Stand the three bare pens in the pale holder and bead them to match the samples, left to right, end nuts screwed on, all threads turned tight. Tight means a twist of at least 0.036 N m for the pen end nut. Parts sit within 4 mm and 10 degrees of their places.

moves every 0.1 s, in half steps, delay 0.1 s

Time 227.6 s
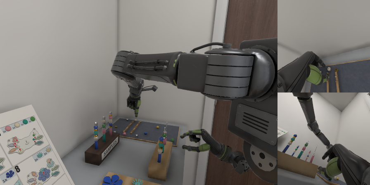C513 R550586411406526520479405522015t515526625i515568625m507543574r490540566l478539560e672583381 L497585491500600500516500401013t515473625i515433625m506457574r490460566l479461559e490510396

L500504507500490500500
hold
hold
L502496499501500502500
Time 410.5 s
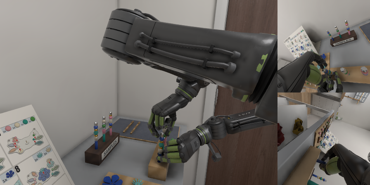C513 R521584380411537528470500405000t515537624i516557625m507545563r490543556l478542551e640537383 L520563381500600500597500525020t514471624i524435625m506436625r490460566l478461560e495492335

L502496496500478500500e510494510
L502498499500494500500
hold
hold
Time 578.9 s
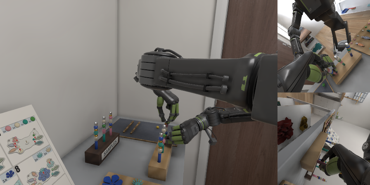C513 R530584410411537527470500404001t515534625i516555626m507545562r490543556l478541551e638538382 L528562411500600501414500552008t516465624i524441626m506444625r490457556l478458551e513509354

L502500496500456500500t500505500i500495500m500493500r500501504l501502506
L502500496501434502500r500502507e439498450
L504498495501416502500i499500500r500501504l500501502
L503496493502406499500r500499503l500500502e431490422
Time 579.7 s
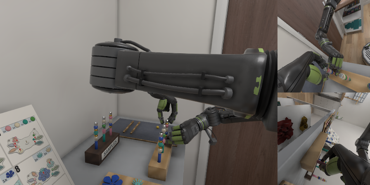C513 R531584410411537527470500404001t515534625i516555626m507545562r490543556l478541551e638538382 L528563411500600500416500446020t516471624i523435626m506436625r490459564l478461558e489506330

L503496498501428502500r500501501e490458473
L503496498500434500500
L503496498502442499500r500500501
L503498498502452499500r500500501
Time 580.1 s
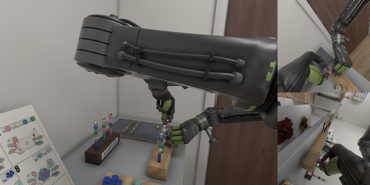C513 R531584410411537527470500404001t515534625i516555626m507545562r490543556l478541551e638538382 L528562410500600501455500411020t516471624i523435626m506436625r490460565l479461559e486497323

L503498498500472500500e506482505
hold
L503496500500498500500
hold
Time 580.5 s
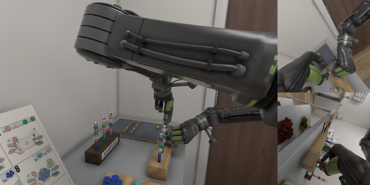C513 R531584410411537527470500404001t515534625i516555626m507545562r490543556l478541551e638538382 L528562410500600501471501404020t516471624i523435626m506436625r490460566l479461559e487493323

Rt501518494i504481492
Rt502524491i505476488 L503498498
Ri505475487
Rt502524490
Ri505475488
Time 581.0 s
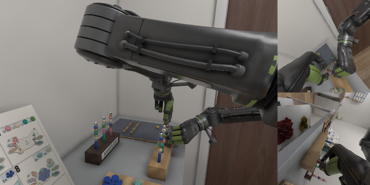C513 R531584410411537527470500404000t515534625i516554626m507545562r490543556l478541551e638538382 L528562411501600501471501404020t516471624i523435626m506436625r490460566l479461559e487494323

Rt502525490
hold
Lt499496500i500506499m500504500
L505498496
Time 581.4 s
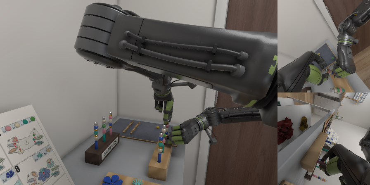C513 R531584410411537527470500404000t515535624i516555626m507545562r490543556l478541551e638538382 L528562411501600501471501404020t516471624i523435626m506436625r490460566l479461559e487494323

L508498494t500496500i500505500m500505500
Lt500496500i500504500m500505500
Li500504500m500505500
Lt500496500i500505500m500505500
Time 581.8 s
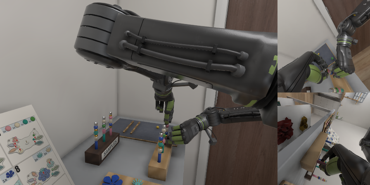C513 R531584410411537527470500404000t515535624i516555626m507545562r490543556l478541551e638538382 L529563410501600501471501404009t515466624i524442625m506442625r490460566l479461559e487493323

Lt500498500i500504500m500505500
Lt500501500i500499500m500505500
Lt500495499i499502499m500501499
Lt501488496i499505498m499503497r500500497l500500498
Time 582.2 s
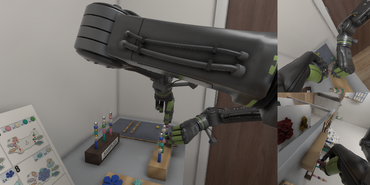C513 R531584410411537527470500404000t515535624i516555626m507545562r490543556l478541551e638538382 L529562410501600501471501404006t515466625i524444626m507446626r490460566l479461559e487493323

Lt501486495i499506498m499503497
L503498498500504503500t501488496m499505498r500500497l501500497
L503498498498524501500i498507498m500505498r500500497
L503496498500544500500t501489497r500500497l501500498
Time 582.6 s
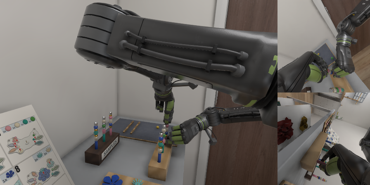C513 R531584410411537527470500404000t515535624i516555626m507545562r490543556l478541551e638538382 L529563410500600500467500405003t515463624i524445625m506446625r490460563l479461557e487493323

L503496498502550499500r500500497l500500498
L503498498500548500500t500488496i499508497r500500497l500500498
L504498499500546500500l500500498
L503498498500498500500t499487495i498509496r500499497l500499498
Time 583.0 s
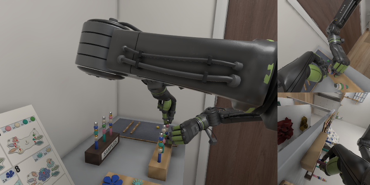C513 R531584410411537528470500405000t515535624i516555626m507545562r490543556l478541551e638538382 L529563410500600501440500420003t517463624i524444626m506447624r490460560l479461555e486499324

Lt500487495i498508497m500504498l500499498
hold
hold
Lr499499499l500499499
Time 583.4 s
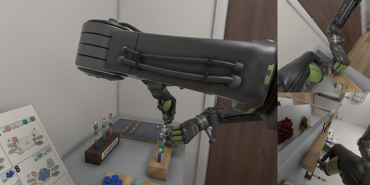C513 R531584410411537527470500404000t515535624i516555626m507545562r490543556l478541551e638538382 L529563410500600501441501420002t517462624i525444626m506447624r490459557l479460552e486499323

hold
L504496499500516500500
L506496501500540500500r500498499
L506496501500552500500
L507494500500554500500t499487496
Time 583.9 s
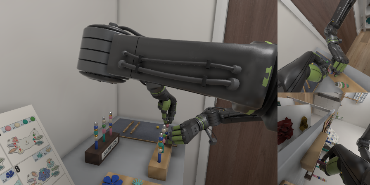C513 R531584410411537527470500404000t515535624i516555626m507545562r490543556l478541551e638538382 L529563410500600501434500425001t517462624i525444626m506447624r490458556l478459551e487501325

L506494498500554500500t500485495i497509497m500504498e521514539
L504494499500556500500t500485494
L504496499500554500500
L504496499500548500500t499485494i498511496m500502499
